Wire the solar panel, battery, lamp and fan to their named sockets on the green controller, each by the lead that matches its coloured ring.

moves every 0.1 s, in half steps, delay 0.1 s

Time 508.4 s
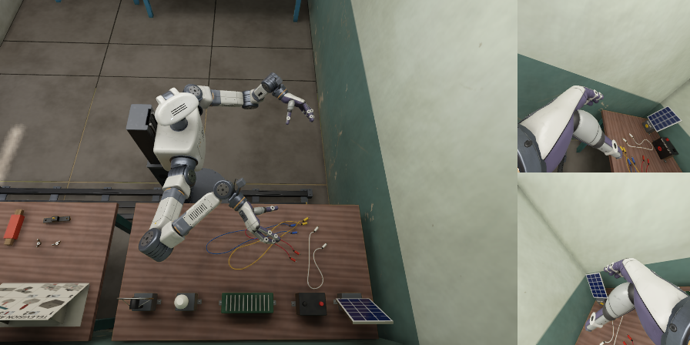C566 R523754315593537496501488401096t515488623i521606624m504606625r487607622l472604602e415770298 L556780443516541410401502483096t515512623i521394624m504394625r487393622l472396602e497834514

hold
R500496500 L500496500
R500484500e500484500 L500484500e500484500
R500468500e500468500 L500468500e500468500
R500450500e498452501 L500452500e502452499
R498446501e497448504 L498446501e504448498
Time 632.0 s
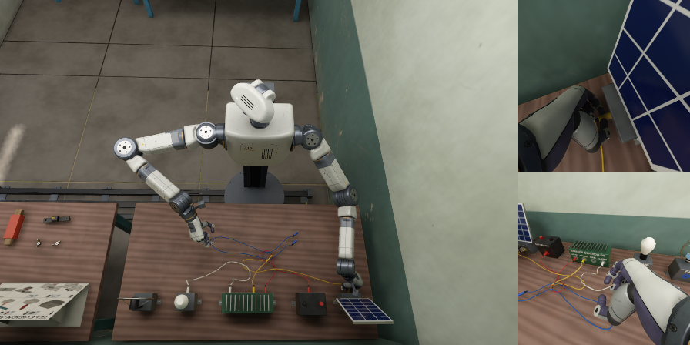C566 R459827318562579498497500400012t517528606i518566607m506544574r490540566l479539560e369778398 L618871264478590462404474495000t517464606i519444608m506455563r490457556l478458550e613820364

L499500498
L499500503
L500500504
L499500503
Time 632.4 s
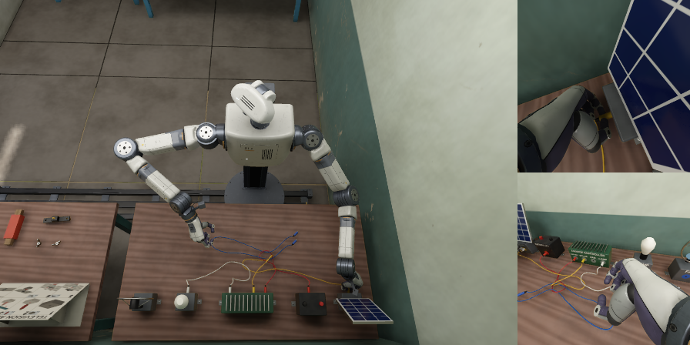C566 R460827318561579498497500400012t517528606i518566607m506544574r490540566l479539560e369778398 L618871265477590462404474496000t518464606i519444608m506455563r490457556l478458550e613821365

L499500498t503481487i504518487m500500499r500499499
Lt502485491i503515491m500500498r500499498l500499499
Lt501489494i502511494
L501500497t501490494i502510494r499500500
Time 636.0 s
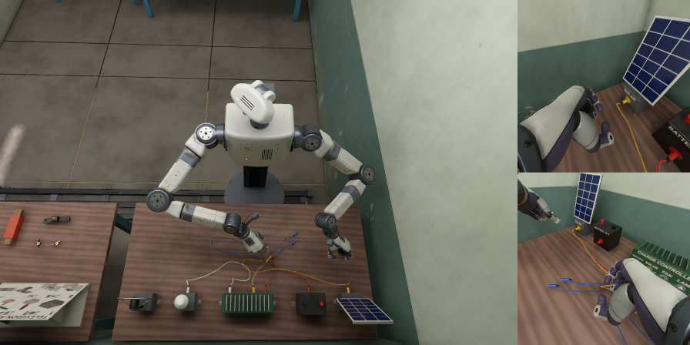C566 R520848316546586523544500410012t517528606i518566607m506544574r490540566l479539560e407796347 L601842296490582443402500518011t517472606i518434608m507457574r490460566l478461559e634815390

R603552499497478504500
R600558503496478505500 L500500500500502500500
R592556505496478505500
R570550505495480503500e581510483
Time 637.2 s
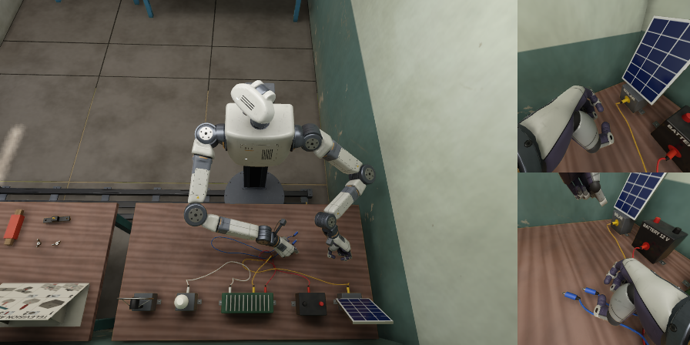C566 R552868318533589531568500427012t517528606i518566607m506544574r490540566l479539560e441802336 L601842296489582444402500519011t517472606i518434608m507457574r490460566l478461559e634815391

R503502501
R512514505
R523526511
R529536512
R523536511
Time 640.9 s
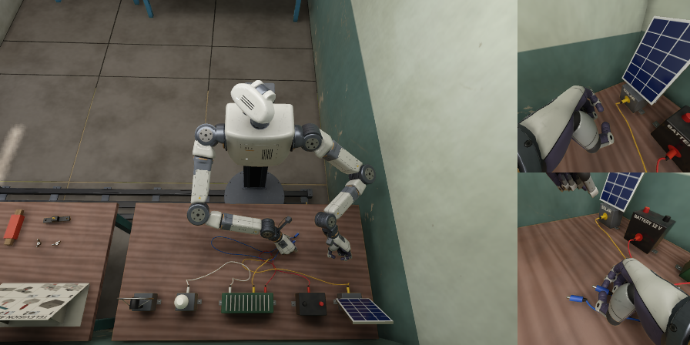C566 R554871319538590523548502412000t518535607i519555608m507545562r490542555l478542550e443813341 L601842296489582444402500519011t517472606i518434608m507457574r490460566l478461559e634815391

R455474478501542502500t502517490i504484489m500500501r500501500e473514514
R453482479501542502500t502520488i504482487l500500501e477512512
R453484479501542502500t503522486i505480485
R452488477501542502500t502518489i504483488
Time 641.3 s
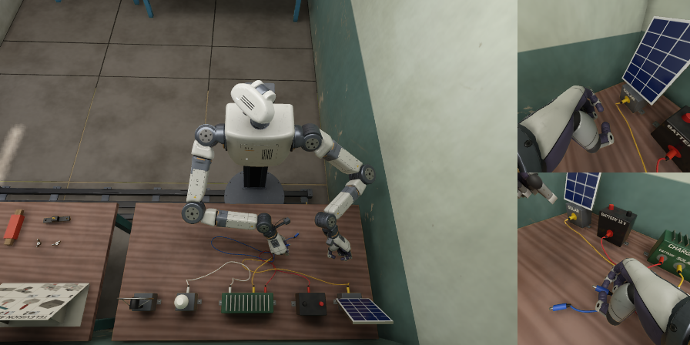C566 R545866314542590511521502402000t518535607i519555608m506545562r490543555l478542550e437816343 L601842296489582444402500519011t517472606i518434608m507457574r490460566l478461559e634815391

R451490475502542504500t501514492i503486491m500500499
R451492475502542504500t501512493i503488492
R451494475502540504500t501514492i503487491m500500501
R451496475501542502500t501516491i503485490m500500501e494506505
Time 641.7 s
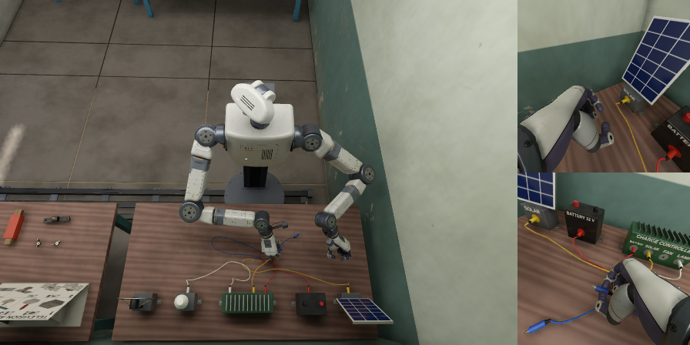C566 R535864309543590500492504400000t518535607i519555608m507545562r490543555l478542551e434818346 L601842296489582444402500519011t517472606i518434608m507457574r490460566l478461559e634815391

R453496474503542501500e497504504
R453498474503542501500t501512493i502488492e499504503
R452500473503542501500
R452502473503542501500
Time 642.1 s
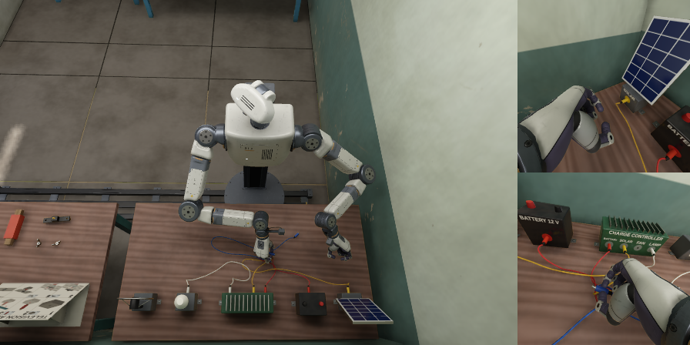C566 R525863303541591489464505407001t518534607i521555609m506545563r490543555l478542551e433820347 L601842296489582444402500519011t517472606i518434608m507457574r490460566l478461559e634815391

R452500473503542501500 L500500500
R452502473503542501500
R454504472501542502500
R456506471503540501500e511502499
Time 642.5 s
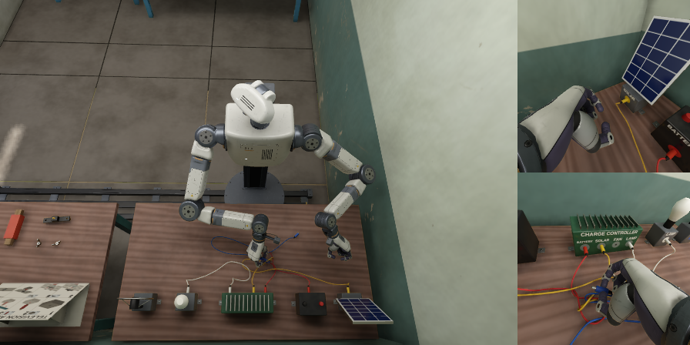C566 R516864297536591480439507421001t517534607i522555608m506545563r490543555l478542551e433822348 L601842296489582444402500519011t517472606i518434608m507457574r490460566l478461559e634815391

R456504471503542501500
R455504469503542501500
R457508468503542501500t503513493
R459508467503542501500
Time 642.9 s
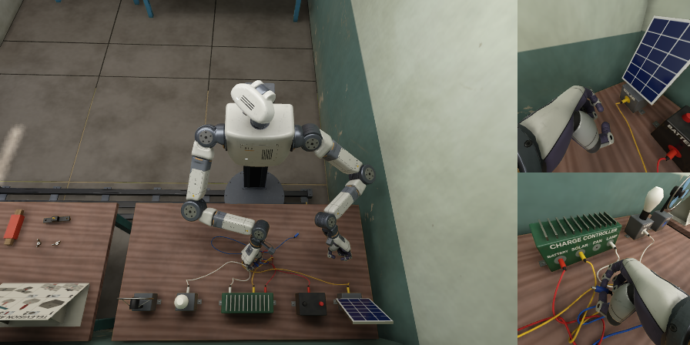C566 R507865291529592472419508442001t517534607i522555608m507545563r490543555l478542551e436823348 L601842296489582444402500519011t517472606i518434608m507457574r490460566l478461559e634815391

R460510466502542499500
R461510464502542499500e521498494
R462512461502542499500e525494492
R467512458500542500500
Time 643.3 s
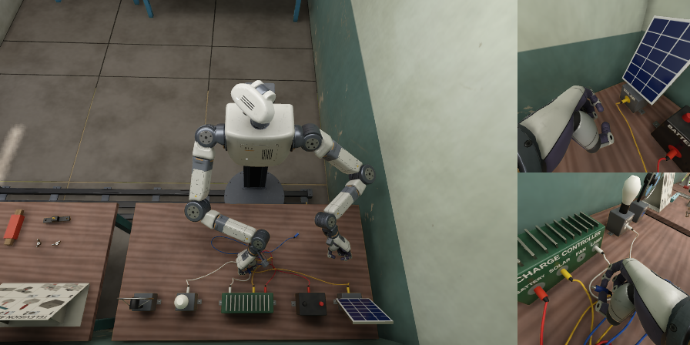C566 R498867284520592466406509468001t518534607i522555608m507545563r490543555l478542551e440824348 L601842296489582444402500519011t517472606i518434608m507457574r490460566l478461559e634815391

R470516459502542499500
R481516458502538499500
R487514462502532499500
R494510471500522500500
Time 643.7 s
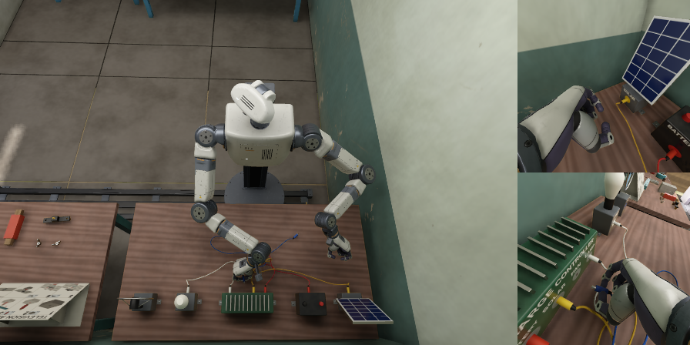C566 R493870275511592463401510495001t518534607i522555608m507545563r490543555l478542551e447822346 L601842296489582444402500519011t517472606i518434608m507457574r490460566l478461559e634815391

R496506484500514500500t503515492i500487492
Rt503513493i499488493
R499500498
hold
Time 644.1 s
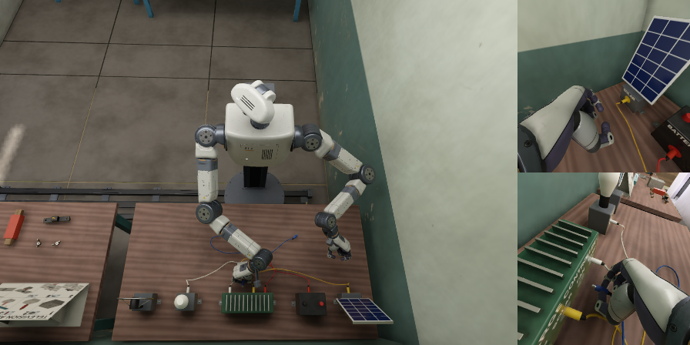C566 R492871272508592463401510504001t519535607i520555609m506545563r490543555l478542551e453821345 L601842296489582444402500519011t517472606i518434608m507457574r490460566l478461559e634815391

Ri500488492
hold
hold
hold
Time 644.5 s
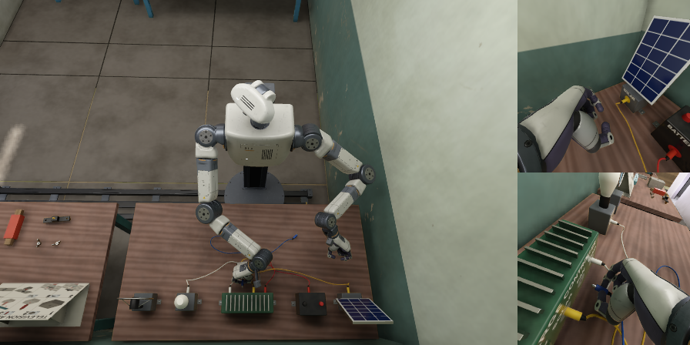C566 R492871272508592463401510503000t519535606i520555609m506545563r490543555l478542551e453821345 L601842296489582444402500519011t517472606i518434608m507457574r490460566l478461559e634815391

hold
hold
R499500498
R499498494508500498500
R497496486515498499500
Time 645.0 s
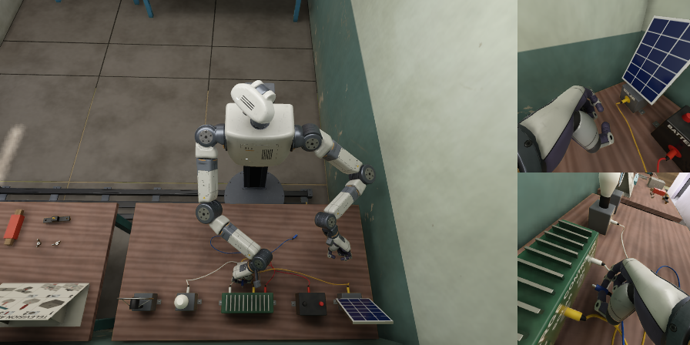C566 R492871272508593463401510503000t520535606i520555609m506545563r490543555l478542551e453821345 L601842296489582444402500519011t517472606i518434608m507457574r490460566l478461559e634815391

R497496481518496500500
R499498480515496499500
R498498483511496499500
R499498485504498500500
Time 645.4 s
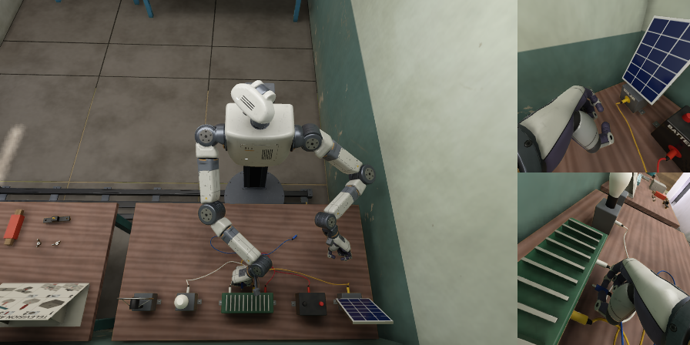C566 R492871269510596474401511502000t520535606i520555609m506545563r490543555l478542551e457817343 L601842296489582444402500519011t517472606i518434608m507457574r490460566l478461559e634815391

R501500488
R502500490
R503498492e504488494
R504498494e501486493
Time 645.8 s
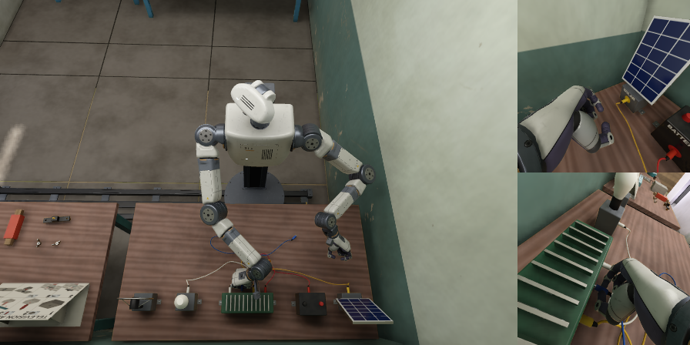C566 R492871267509596475401510502000t520535606i520555609m506545563r490543555l478542551e459815342 L601842296489582444402500519011t517472606i518434608m507457574r490460566l478461559e634815391

R501498497e496488493
R496496497e494492496
R495498498t501515492i502486490e492494497
R495502498t502518490i503483488
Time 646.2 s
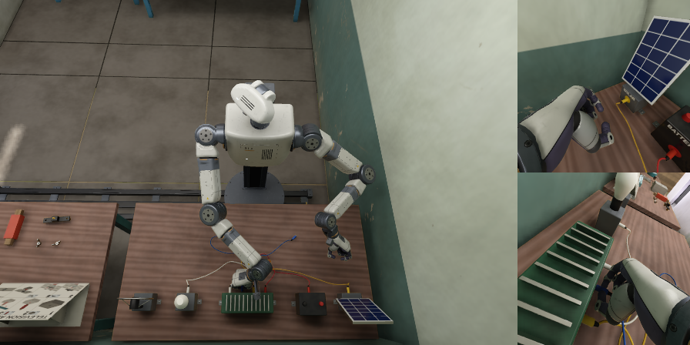C566 R492870266510596475401510502000t519535606i520555609m507545563r490543555l478542551e459813340 L601842296489582444402500519011t517472606i518434608m507457574r490460566l478461559e634815390

R497506499t503520488i504481486
R499506498t503519489i504482487
Rt503517490i504485489
R501500497t502512494i503489493m500500499l501500500
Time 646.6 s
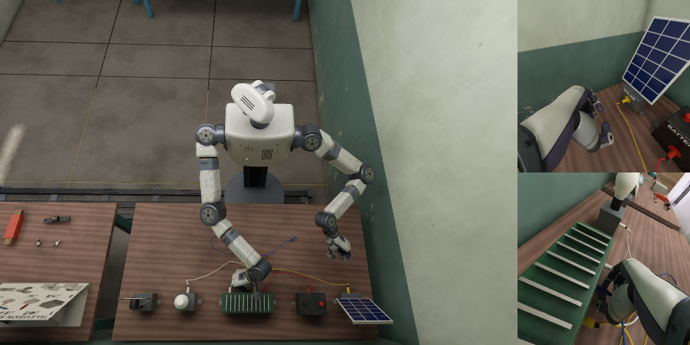C566 R491871266510596475401510502000t519535606i519555609m507545563r490543555l478542551e459813340 L601842296489582444402500519011t517472606i518434608m507457574r490460566l478461559e634815391

R501498493t502515492i503486491
R500498487t502517490i504484489
R498500483t502520488i504482487m500500501e510482493
R500500482t503522487i505480485e510480493
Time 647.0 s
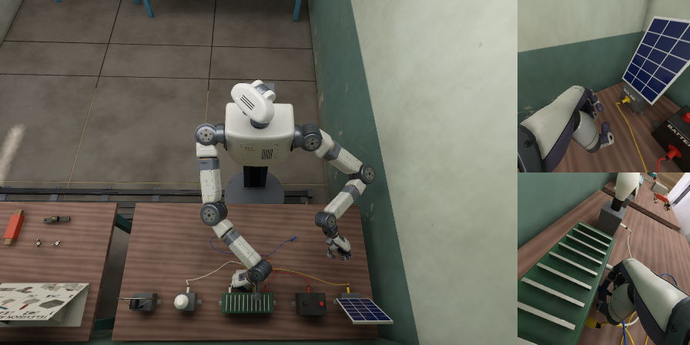C566 R491871265509596475401510502000t518535606i519555609m507545562r490543555l478542551e460812340 L601842296489582444402500519011t517472606i518434608m507457574r490460566l478461559e634815391

Rt504524485i505478483e507484492
Rt505525483i506477481
hold
hold
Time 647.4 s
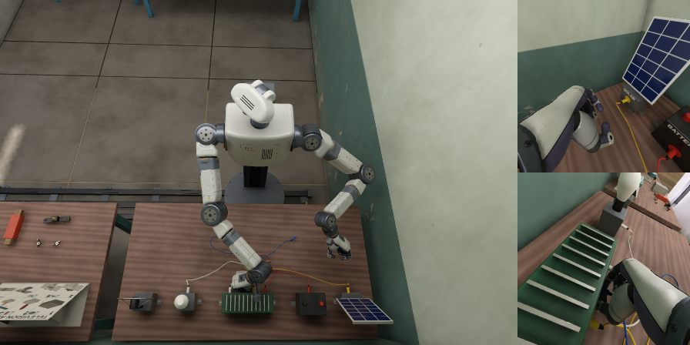C566 R491871264509596475401510502000t518535606i519555609m507545563r490543555l478542551e461810339 L601842296489582444402500519011t517472606i518434608m507457574r490460566l478461559e634816390

R499500489
hold
R501498493e500488496
R501498497e494488496
R501498502e491492496
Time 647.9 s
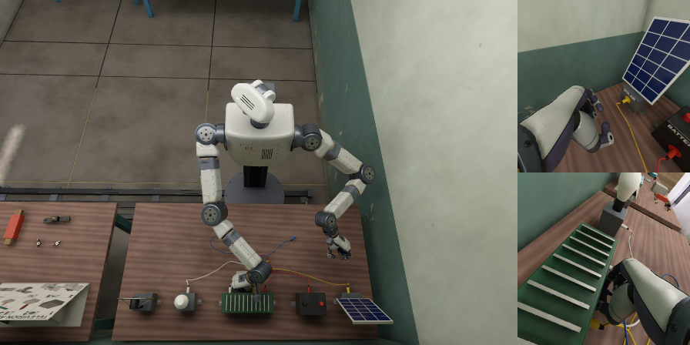C566 R491871264509596475401510502000t518535606i519555609m507545563r490543555l478542551e461809339 L601842296489582443402500519011t517472606i518434608m507457574r490460566l478461559e634815390

R500498504
hold
R500498500
R501500497
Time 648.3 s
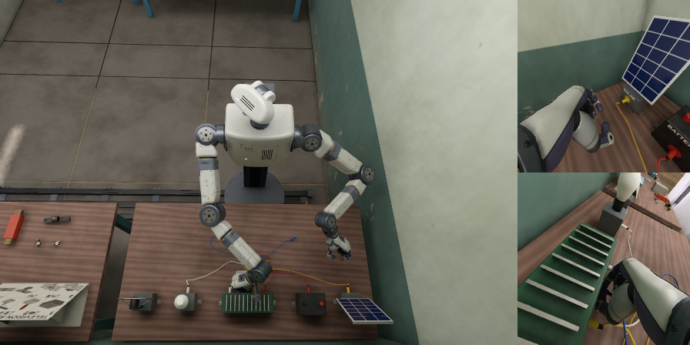C566 R491870264509596475401510502000t519535607i519555609m507545563r490543555l478542551e459808338 L601842296489582444402500519011t517472606i518434608m507457574r490460566l478461559e634816390

Rt503523485i505479483
Rt502519488i504482486m500500499
Rt503521486i505480484
Rt503523484i505478482
R500500500t503525483i506477481
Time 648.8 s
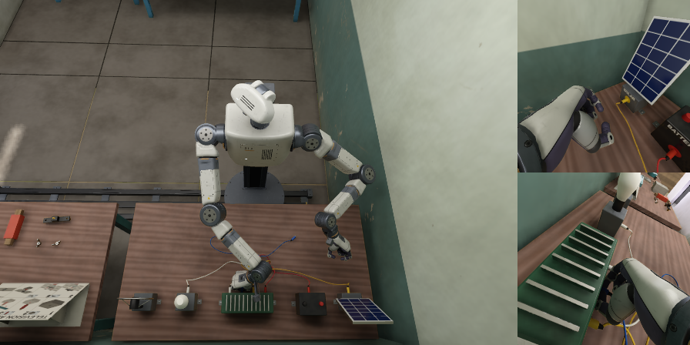C566 R492870264510596475401510502000t519535607i519555609m507545562r490543555l478542551e460808338 L601842296489582444402500519011t517472606i518434608m507457574r490460566l478461559e634815390

Rm500500501
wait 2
Rt502516491i504485490
Rt500503499i500497499
Rt500498500i500501500m500500499
Rt500496501i499504500
